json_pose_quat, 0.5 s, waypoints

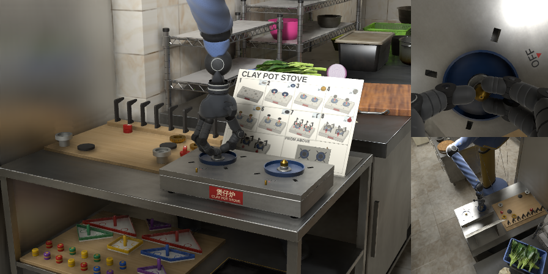R 408 -874 871, 0 1 -100, -48 88 1, 7, tips 0 -17 158, 15 11 159, -15 15 160. Base. Camera -1323 -909 1450, 96 4 -29, 4 -100 -2
{"arm": {"position": [0.408, -0.874, 0.871], "rotation": [0.000, -0.249, 0.969, 0.004], "gripper": 0.007, "thumb": [0.000, -0.017, 0.158], "index": [0.015, 0.011, 0.159], "middle": [-0.015, 0.015, 0.160]}, "base": [0.000, 0.000, 0.000]}

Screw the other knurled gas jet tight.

{"arm": {"position": [0.406, -0.873, 0.871], "rotation": [-0.002, 0.215, 0.977, 0.003], "gripper": 0.000, "thumb": [0.000, -0.011, 0.155], "index": [0.015, 0.009, 0.158], "middle": [-0.015, 0.007, 0.156]}}
